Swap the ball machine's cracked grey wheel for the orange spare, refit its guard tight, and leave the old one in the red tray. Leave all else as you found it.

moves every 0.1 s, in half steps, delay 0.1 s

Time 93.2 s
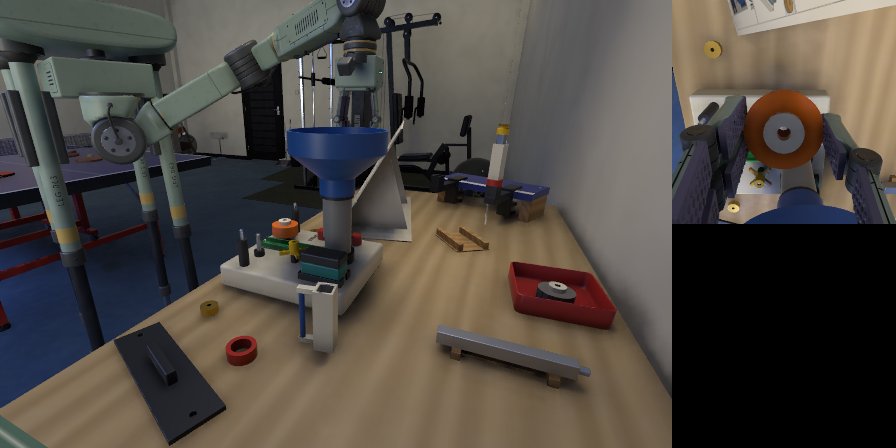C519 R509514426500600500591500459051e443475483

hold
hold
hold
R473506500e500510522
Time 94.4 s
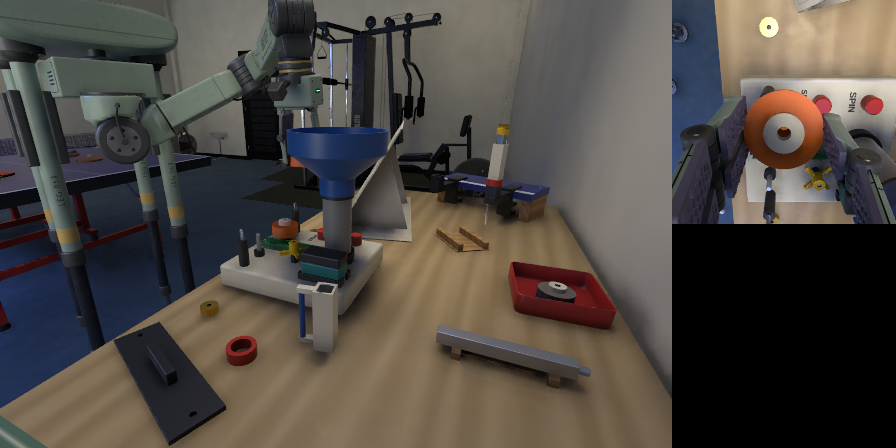C519 R476524422505599511591500459051e439479497

R418548440511500496500
R439550428511500496500
R457554419511500496500
R480554417511500496500
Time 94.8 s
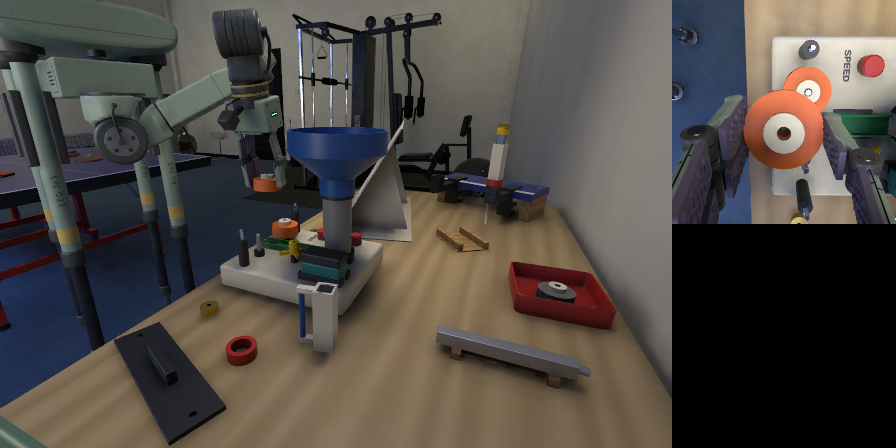C519 R461534408509598520591500459051e444477483

R498550421509500495500
R507544439
R510534461
R507520481
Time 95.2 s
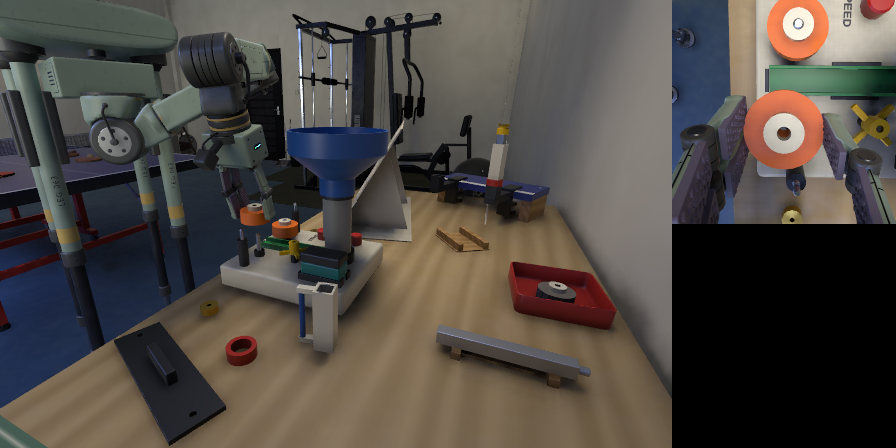C519 R460544394511596526591501459051e449480467

hold
hold
R502498501
hold
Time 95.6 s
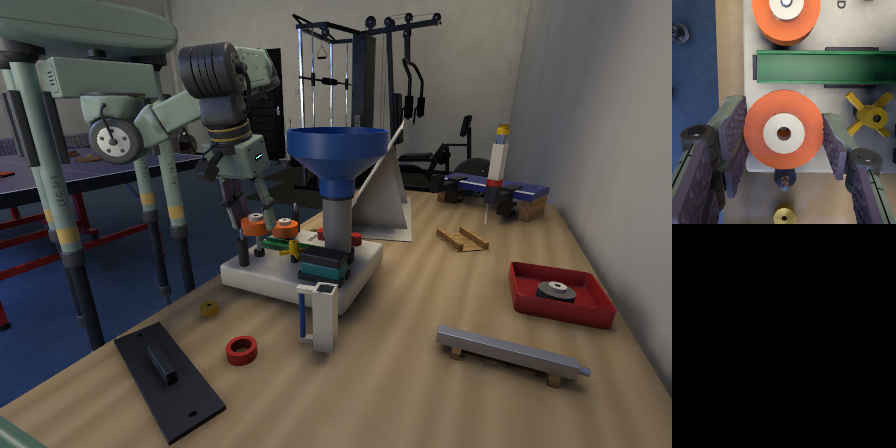C519 R461546392511596525591500459051e449481467

R502502501
R500508500
R500512500
R501514498
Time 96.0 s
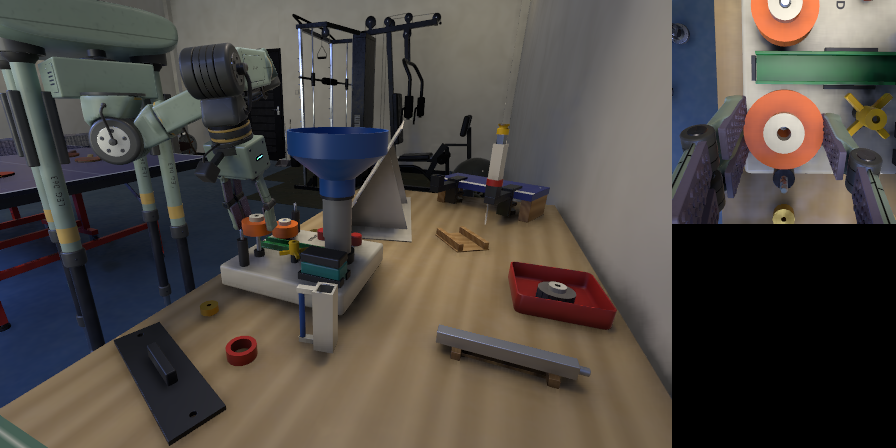C519 R461547392511596525591500459051e449482467

R500520500
R500528500
R500530500
R500530500
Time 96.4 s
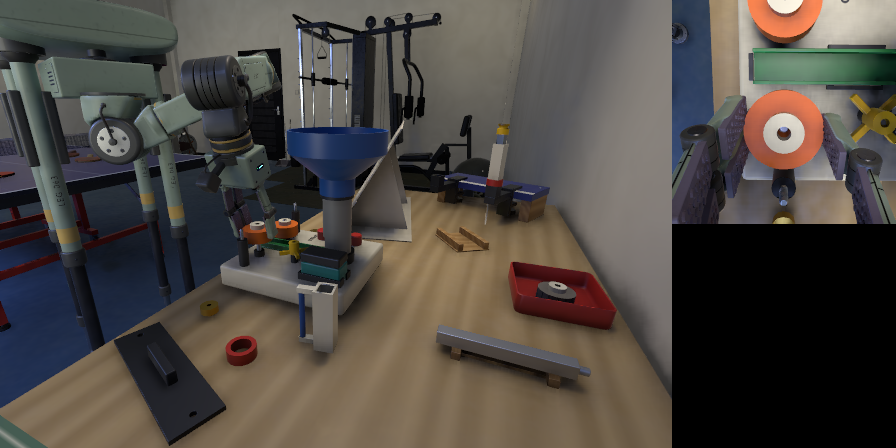C519 R461552392511596525591500459051e450484467

R500522500
R500512500
hold
R500502500
